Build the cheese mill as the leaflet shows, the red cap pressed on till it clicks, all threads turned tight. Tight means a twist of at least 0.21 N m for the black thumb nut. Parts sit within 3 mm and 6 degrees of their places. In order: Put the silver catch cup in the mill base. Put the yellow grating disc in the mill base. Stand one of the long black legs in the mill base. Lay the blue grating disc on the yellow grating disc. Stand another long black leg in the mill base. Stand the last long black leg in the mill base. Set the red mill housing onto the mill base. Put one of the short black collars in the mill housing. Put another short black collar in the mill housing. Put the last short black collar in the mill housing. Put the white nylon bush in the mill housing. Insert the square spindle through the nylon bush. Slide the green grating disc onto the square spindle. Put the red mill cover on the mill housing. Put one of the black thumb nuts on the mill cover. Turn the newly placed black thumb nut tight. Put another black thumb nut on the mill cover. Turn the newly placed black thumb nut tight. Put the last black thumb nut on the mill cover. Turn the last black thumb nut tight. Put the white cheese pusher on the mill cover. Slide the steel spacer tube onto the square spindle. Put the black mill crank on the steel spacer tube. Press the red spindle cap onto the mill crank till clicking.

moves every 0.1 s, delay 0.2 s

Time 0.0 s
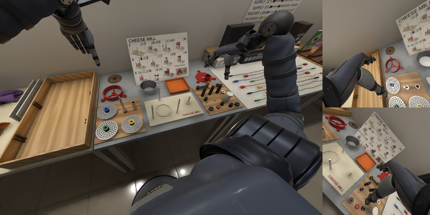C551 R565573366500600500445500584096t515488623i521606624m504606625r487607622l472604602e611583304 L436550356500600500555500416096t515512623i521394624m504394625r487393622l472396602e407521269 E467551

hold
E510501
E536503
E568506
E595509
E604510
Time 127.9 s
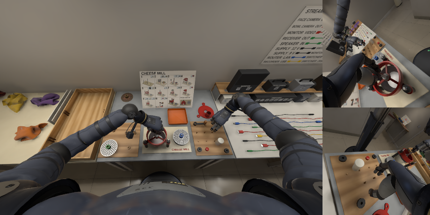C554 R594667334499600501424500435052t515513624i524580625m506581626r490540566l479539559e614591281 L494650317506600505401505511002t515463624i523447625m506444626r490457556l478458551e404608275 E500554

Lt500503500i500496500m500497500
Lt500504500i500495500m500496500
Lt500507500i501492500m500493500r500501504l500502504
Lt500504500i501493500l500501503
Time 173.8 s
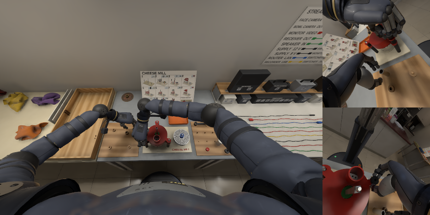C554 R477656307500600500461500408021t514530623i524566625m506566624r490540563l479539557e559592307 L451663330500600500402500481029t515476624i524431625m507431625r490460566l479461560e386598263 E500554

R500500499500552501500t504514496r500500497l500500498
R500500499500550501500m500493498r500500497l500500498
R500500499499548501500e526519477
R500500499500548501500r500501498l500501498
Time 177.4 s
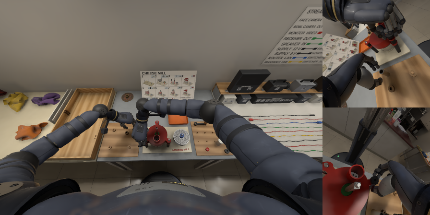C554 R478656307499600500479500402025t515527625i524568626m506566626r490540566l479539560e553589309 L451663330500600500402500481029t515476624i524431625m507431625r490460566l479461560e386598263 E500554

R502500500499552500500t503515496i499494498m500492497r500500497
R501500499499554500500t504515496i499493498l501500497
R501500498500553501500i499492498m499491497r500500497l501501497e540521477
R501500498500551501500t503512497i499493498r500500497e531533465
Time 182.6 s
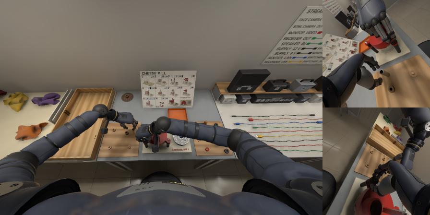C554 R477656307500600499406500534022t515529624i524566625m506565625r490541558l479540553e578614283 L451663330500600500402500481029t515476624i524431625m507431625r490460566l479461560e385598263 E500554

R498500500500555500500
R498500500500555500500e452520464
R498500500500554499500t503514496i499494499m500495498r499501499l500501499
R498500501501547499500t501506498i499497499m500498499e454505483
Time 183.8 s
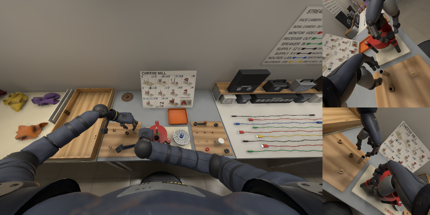C554 R477657307500600501458499591029t515524624i524569625m506568625r491542557l478541552e567621274 L451663330500600500402500481029t515476624i524431625m507431625r490460566l479461560e385598264 E500554

R500500500499446500500m500502500l500499503
R500499500499448501500l501498503
R501499501499451501500r500500502l501499503
R501499501500453501500r500500502
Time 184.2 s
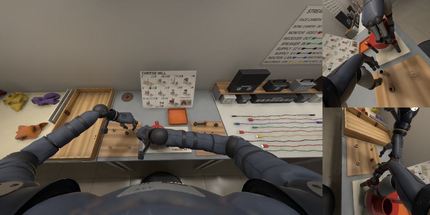C554 R477657306501600501409500542031t515524624i524569625m506570625r490541561l478540555e580607291 L451663330500600500402500481029t515476624i524431625m507431625r490460566l479461560e386598263 E500554

R500499501500455501500i500501500r500500502
R499499501500457500500r500500502l500500502
R499499501499456500500r500500502
R499499500499453500500r500500503
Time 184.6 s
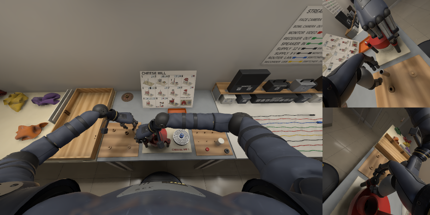C554 R478657307500600501403500475032t515524624i524570625m506570625r490541563l479539558e576592305 L451663330500600500402500481029t515476624i524431625m507431625r490460566l479461560e385598263 E500554

R499499500500451500500t500501500i500501500r500500502
R499499500500449500500t500506499i500498500m500498500r500499500l500501499
R499499500499454500500t500503500m500497500r500499500l500501500
R499500500500464499500t500503501i500497501m500496501
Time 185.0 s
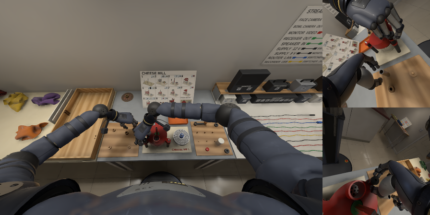C554 R477657307499600501443501418032t515524624i524571625m506570625r490541566l479539559e559589309 L451663330500600500402500481029t515476624i524431625m507431625r490460566l479461560e386598263 E500554

R500500500500484499500t500502501i500497501m500496501r500500501l500500501e484503497
R501500499500508500500t500498500i500496500
R502500499500530500500t500504499i500498499m500499499r500501500
R502500500500545500500t501511497i499497499m500497498r500500497l501500498
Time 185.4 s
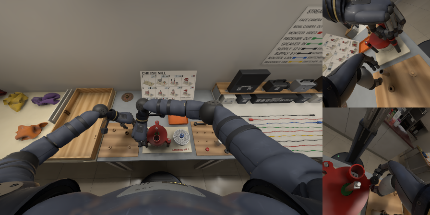C554 R477656307499600500478500402025t515527625i524568626m506566626r490540566l478539559e553590309 L451663330500600500402500481029t515476624i524431625m507431625r490460566l479461560e386598263 E500554

R501500501500552500500t501517496i499495498m500493497
R500500500500554500500t502514496i499493498m500492497r500500497l501500497
R499500499500552501500t502514496i499491497m500490496r500500497l501500497e538523474
R499500499500550501500r500500497e528534463
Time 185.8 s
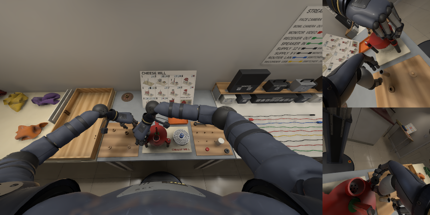C554 R477656307500600501422501437022t515530624i524567625m506567625r490540564l479539558e571594305 L451663330500600500402500481029t515476624i524431625m507431625r490460566l479461560e385598263 E500554

R500500500500550501500m499491497r500500497l500500498
R500500500500551501500t502515496i499493498r500500497l500500498e509533461
R500500500500552500500
R500500500500553500500r500501497l500501498
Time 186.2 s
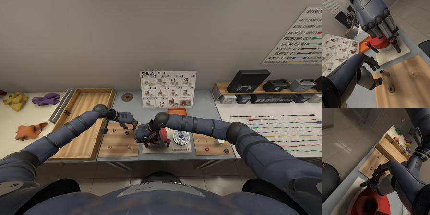C554 R477657307500600500400500508021t515529624i524566625m506566625r490540561l479539555e580609289 L451663330500600500402500481029t515476624i524431625m507431625r490460566l479461560e386598263 E500554

R499500500501554500500
R499500501501554500500e464527461
R500500501500554499500i498492498r500501499l500501499
R499500501500554499500e449515468
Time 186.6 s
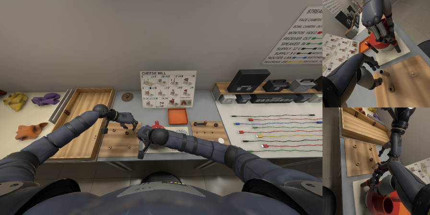C554 R477657307499600500436499577021t515529624i525566625m506565625r490540558l479540553e570623270 L451663330500600500402500481029t515476624i524431625m507431625r490460566l479461560e386598264 E500554

R499500501500550499500t501509498i499495499m500496499e450508477
R500500500500540499500t500502500i500499500m500499500l500499500e462500495
R500500500500527499500t500499500i500502500m500502500r500499500l500499501e476496506
R500500501500513499500i500501500
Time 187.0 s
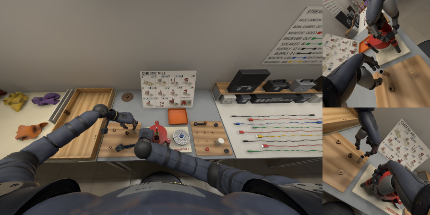C554 R477657307498600500506500600022t515528624i524565625m505565625r490541557l478541552e552627261 L451663330500600500402500481029t515476624i524431625m507431625r490460566l479461560e386598264 E500554

hold
hold
R500500499t501502500i500498500
R500500500500495500500t501499499i500501500m500503500e506499507
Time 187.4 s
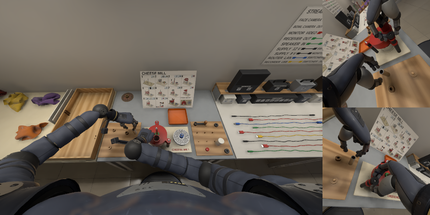C554 R477657307499600500524500597026t514526624i524567625m505567625r491540557l478540553e548626262 L451663330500600500402500481029t515476624i524431625m507431625r490460566l479461560e386598263 E500554

R500500500500485500500e518497515
R501500500500473500500m500502500
R501500500500459500500
R501500500500450500500t500498500i500501500r500500502l501500502e549485530
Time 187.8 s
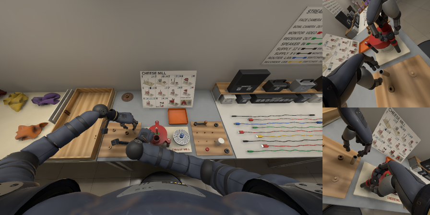C554 R477657307499600500508500600028t515525624i524567625m505569625r491540557l478540553e556625266 L451663330500600500402500481029t515476624i524431625m507431625r490460566l479461560e386598263 E500554

R501499499500446500500t500499501m500501500
R501499500500446500500i500501500e543471538
R500500500500446501500i500501500m501501500r500500502l500500502
R500500500500447501500
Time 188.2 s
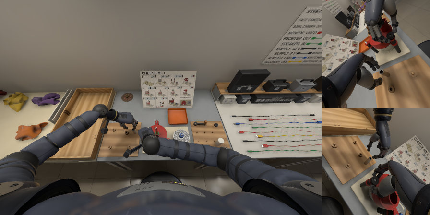C554 R477657306501600500439500579030t515524624i524569625m505570625r491540559l479540554e574616281 L451663330500600500402500481029t515476624i524431625m507431625r490460566l479461560e385598263 E500554

R500499500499450501500i499501500r499501504
R500499501499453500500t500499500r499501504l500500502
R500499502499455500500
R500499502499456501500r500500502l500500502
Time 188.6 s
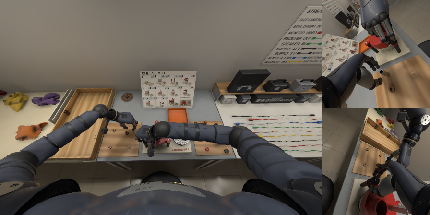C554 R477657306501600501400501505031t515524625i524570625m506570625r490541563l478540556e580599299 L451663330500600500402500481029t515476624i524431625m507431625r490460566l479461560e385598263 E500554

R500499501500455501500r500500502
R499499500500453500500l500500501
R499499499499451500500t500501499i500501500r500499501l501499502
R499499500499448500500t500507499i500498500m500498500l501499501
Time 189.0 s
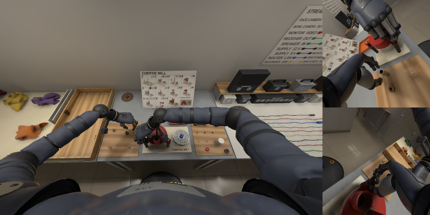C554 R478657307500600501414501449032t515523624i523570625m506570625r490541565l478540558e570590308 L451663330500600500402500481029t515476624i524431625m507431625r490460566l479461560e386598263 E500554

R499500500500451500500t501512498i500496499m500496499r500500497l501500498
R499499500500461500500t500500501i500500501m500499500r500500501l501500500
R499499499500478499500t499496501i500497501m500496501r500500501l500500501e476501498
R500500499500501499500t499502500i500499500m500499500
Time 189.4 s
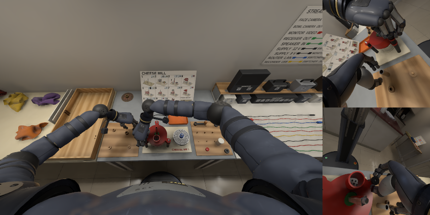C554 R478657307499600501469500405024t516528624i523568625m506568625r490540564l479540558e553588310 L451663330500600500402500481029t515476624i524431625m507431625r490460566l479461560e386598263 E500554

R501500499500523500500t500511497i500495498m500495498r500500498l500500498
R502500500500541500500t501517496i499493498m500494498r500500497
R502500500499551500500t502517495i499493498m500493498
R501500499499554500500i499493498r500500497l501501497
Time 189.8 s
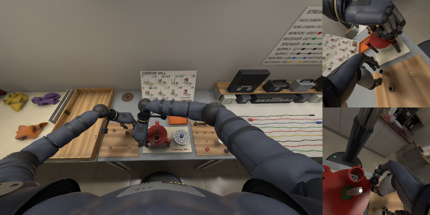C554 R478657307499600501458501409023t514528624i524566625m506566624r490540565l479539558e560591308 L451663330500600500402500481029t515476624i524431625m507431625r490460566l479461560e386598263 E500554

R500500498500553501500t504515496i499492498m499492497r500500497e541520478
R500500498500551501500e533533466
R500500498500550501500r500500497l500500498e522535462
R500500499500551500500
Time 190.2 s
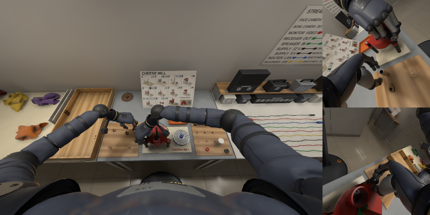C554 R478657307500600500406500465021t514530624i524566625m506566624r490540561l479540555e577600299 L451663330500600500402500481029t515476624i524431625m507431625r490460566l479461560e386598263 E500554

R500500499500552500500
R499500499500553501500m500493498r500501497l500501498
R499500499501554500500
R499500499501555500500e466531458
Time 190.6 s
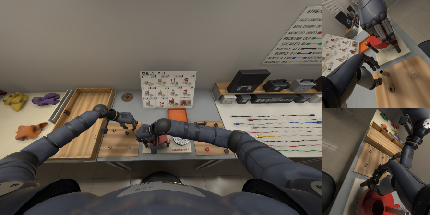C554 R478657307500600500408500540021t514530624i524566625m506565624r490540559l479540553e578615281 L451663330500600500402500481029t515476624i524431625m507431625r490460566l479461560e386598263 E500554

R499500500500555500500
R499500500500555500500t503514496m500494498r500501499l500501499e451519465
R499500500500553499500t502510498i499495499m500496499
R499500500500543499500t501504499i500498499m500499499l501500500e456504481
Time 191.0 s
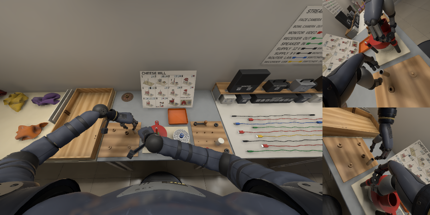C554 R477657307499600499465500594021t515529624i524566625m506565624r490541557l478541552e562626264 L451663330500600500402500481029t515476624i524431625m507431625r490460566l479461560e385598264 E500554

R500500500501529499500t500499500i500501500m500501500r500499501l500499501e473498500
R500500501501506499500t500498500i500502500m500502500e499495516
R500500501500483500500t500497500i500504500m500503500
R501500501500464500500m500503500e538493522
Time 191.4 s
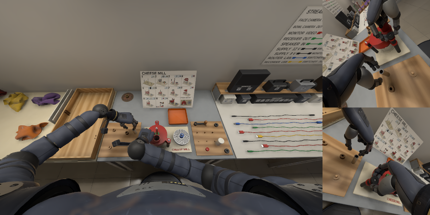C554 R478657306499600500518500598024t514528624i524567625m506566625r490541557l478541552e551626263 L451663330500600500402500481029t515476624i524431625m507431625r490460566l479461560e386598264 E500554

R501500500500452500500i500501500m500502500
R501499500500447500500t501498500r500500502l501500502e549481534
R500499499500446500500l501499502
R500499500500446501500m500501500l501498503e538466541
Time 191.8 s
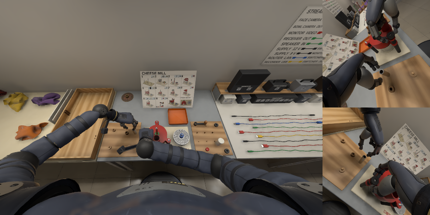C554 R477657307500600500462500592029t514525624i524570625m506569625r490540557l478541552e569621274 L451663330500600500402500481029t515476624i524431625m507431625r490460566l479461560e385598263 E500554

R500499500500446501500t500499500r500500502l500498503
R500499500500448501500i500501500l500499503
R500500500499450500500r500500502
R500499502499453500500r500500502l501500502
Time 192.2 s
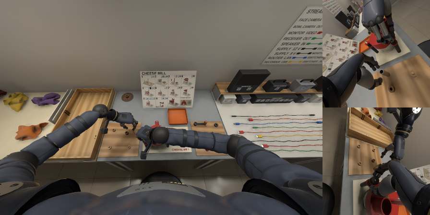C554 R478657306500600501407500536031t515524624i524569625m506570625r490540560l479539556e580606292 L451663330500600500402500481029t515476624i524431625m507431625r490460566l479461560e386598263 E500554

R500499502499455501500
R500499501499456501500r500500502l500500502e479483519
R499499501500454501500r500500502
R499499500500451500500t500502500i500497500m500497500r500500503l500500502
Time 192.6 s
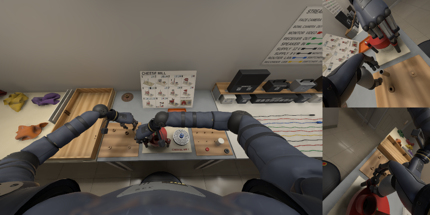C554 R478657307500600501405501468031t515524624i524570625m506570625r491540562l479539558e575592305 L451663330500600500402500481029t515476624i524431625m507431625r490460566l479461560e386598263 E500554

R499500500500448500500t500504499i500499500m500499500l500500501
R498500500499449500500t500508499i499498500m500497500r499500499l500501498
R499499500500459500500t501513497i499496499m500495498r500500497l501500497
R500499499500473500500t501515496i499493499m500493498r500500497l501501497
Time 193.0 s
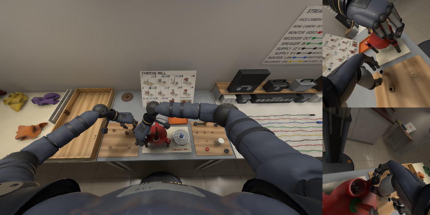C554 R478657307499600501452500412028t515526624i524569625m506569625r491540565l479539560e557589309 L451663330500600500402500481029t515476624i524431625m507431625r490460566l479461560e385598263 E500554

R500499498500497499500t500515496i500493499m500493498r500500497l501501497e495506496
R500499498500520499500r500500497
R500500499500538500500t500515496m500493498l500500498
R500500499500549500500t501516496i499495499r500500497l500500498
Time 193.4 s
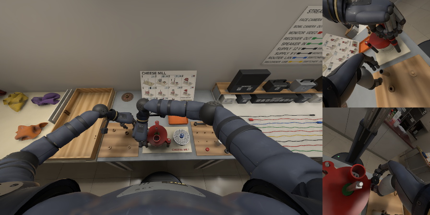C554 R478657307500600500474500404022t516529624i524565625m506567624r490540561l479540556e555591308 L451663330500600500402500481029t515476624i524431625m507431625r490460566l479461560e386598263 E500554

R500500499500552501500t501510497i499497499m500495498l500500498
R500500499500551501500t502512497i499496499m499493498r500501497l500501498
R500500500500549501500t502513496i499495499l500501498
R499500500500546500500t502515495i499494498m499491497e524517479
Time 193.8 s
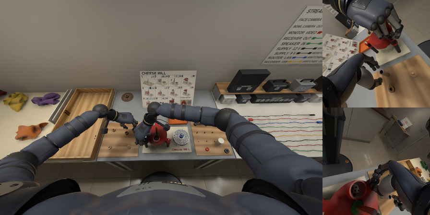C554 R478657307500600500417500444021t515530624i524566625m507567625r490540558l479540553e573596303 L451663330500600500402500481029t515476624i524431625m507431625r490460566l479461560e385598263 E500554

R499500500500546500500r499501499l500501499
R500500500500548501500t501516495i499493498
R500500501500550501500r499502499
R500500501500552500500
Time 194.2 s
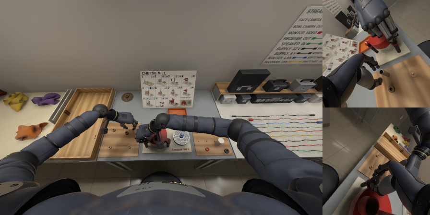C554 R478657306500600500401500511021t516530624i523566625m506567625r490541556l478542551e581606292 L451663330500600500402500481029t515476624i524431625m507431625r490460566l479461560e386598263 E500554

R500500501500554499500
R500500502500555499500
R500500502500554499500
R501500502500554499500e449517467
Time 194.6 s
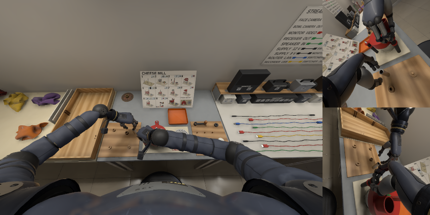C554 R477657306499600500437500578021t516530624i524566625m506567625r490543556l478542551e570622272 L451663330500600500402500481029t515476624i524431625m507431625r490460566l479461560e386598264 E500554

R501500501500549499500t501509498i499496499m500495499
R502500501501539499500t500501500i500499500m500499500e463502490
R502500501501525499500t500499500i500501500m500501500e478497503
R502500501500511499500t499500500
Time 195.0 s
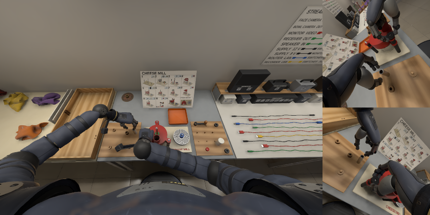C554 R477657306498600500508500600022t517529624i524566625m506567625r490543556l478542551e552627261 L451663330500600500402500481029t515476624i524431625m507431625r490460566l479461560e386598264 E500554

hold
Rm500499500
Rt499503499m500499500
R500500500500495500500t499500499i500503500m500502500
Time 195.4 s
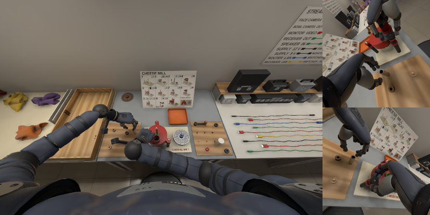C554 R477657307499600500524500597025t517527625i524567625m506567625r490543556l478542551e549626262 L451663330500600500402500481029t515476624i524431625m507431625r490460566l479461560e386598263 E500554

R500500500500484500500
R501500501500471500500e531497516
R501500500500457500500i500499500
R501500500500449500500i500499500e550485531
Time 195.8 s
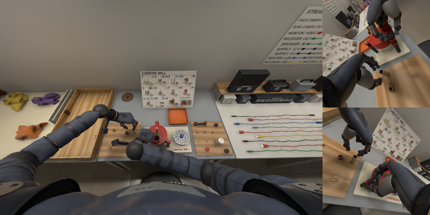C554 R478657306500600500508500600028t516526624i524569625m506569625r490543556l478542551e556626265 L451663330500600500402500481029t515476624i524431625m507431625r490460566l479461560e386598263 E500554

R500500500500446501500
R500499500500445501500t500499500r500499502l500499501
R500499499500445501500e535464543
R500499499500447501500t500498500m500501500l500500501
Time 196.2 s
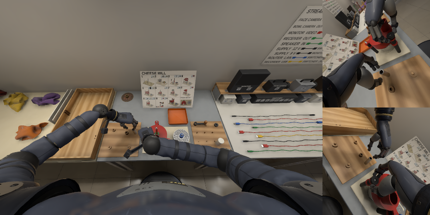C554 R477657307500600501437500578028t516526624i524569625m506569625r490543556l478542551e575617280 L451663330500600500402500481029t515476624i524431625m507431625r490460566l479461560e385598263 E500554

R500500500499449500500i500501500r500499504l500500502
R500499501499451500500r500500502
R500498502499454501500r500500503
R500499502499456501500t498499501r500500502l501500502
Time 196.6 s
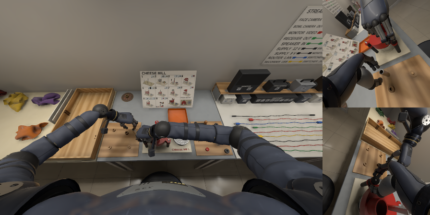C554 R478657306501600501401501511029t517525624i524569625m506570625r490541559l478541553e580599299 L451663330500600500402500481029t515476624i524431625m507431625r490460566l479461560e385598263 E500554

R500499500499456501500r500499503
R500500500500454500500t499499501r500500502
R499500500500452500500t499500500i500501500r500499504l501498505
R498500500499448500500t499505499i500498500m500498500r500499502l501498503e453492509
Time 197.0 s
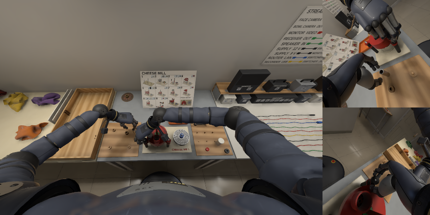C554 R478657307500600501415501447030t516525624i524570625m506570625r490541562l478541555e570590308 L451663330500600500402500481029t515476624i524431625m507431625r490460566l479461560e386598263 E500554

R498500500499451500500t500511498i499495499m500495499r500500499l500499500
R499500500499461500500t501516496i499492499m500493498r500500497l500500497
R500499499500480500500m500493498e480503497
R500499498500504500500t500513496i499493499m500493498r500500497l501501498
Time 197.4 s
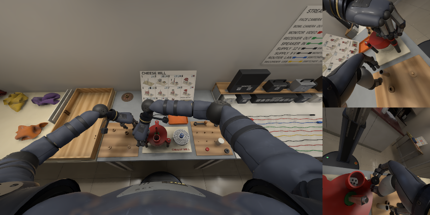C554 R478657307499600501470500404023t516529624i523567625m506568625r490540564l479539557e552587310 L451663330500600500402500481029t515476624i524431625m507431625r490460566l479461560e386598263 E500554

R501500498500526500500t499513496m500493498l501501498
R501500499500542500500t499514496m500493498r500500497l501501498
R500500499500551500500r500501497l500500498
R500500499499554500500m500492498l500500498
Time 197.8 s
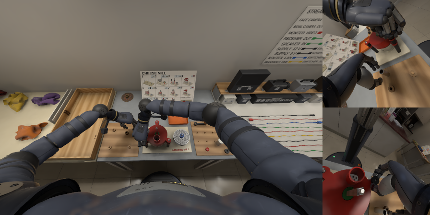C554 R478657307500600501456501410021t516530623i523566625m506567625r490540560l479540554e561591308 L451663330500600500402500481029t515476624i524431625m507431625r490460566l479461560e386598263 E500554

R500500499499553501500e540520478
R500500500500550501500r500501498l500501498e531533466
R500500500500549501500
R500500500500549500500e511532463
